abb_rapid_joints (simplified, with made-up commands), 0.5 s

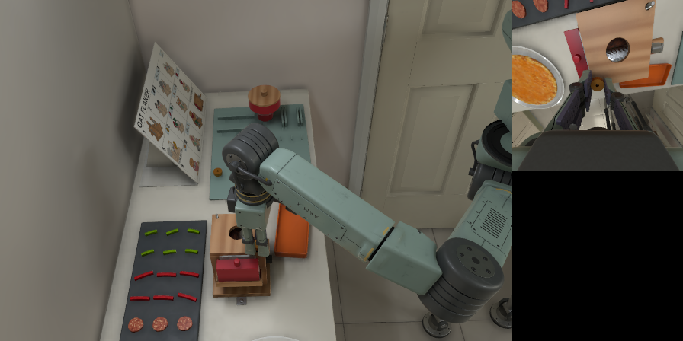R joints -53 107 74 95 71 103 154, 720 16 909, 0 0 -100, -36 -93 1, 20. Torso joints 530. Camera 781 600 1728, -8 -68 -73, -98 17 -5
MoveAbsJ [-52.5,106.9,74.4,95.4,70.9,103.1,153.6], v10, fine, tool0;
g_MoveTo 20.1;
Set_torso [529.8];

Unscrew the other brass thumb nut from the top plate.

MoveAbsJ [-54.2,113.3,79.3,95.0,65.5,97.5,99.5], v60, fine, tool0;
g_MoveTo 0.4;
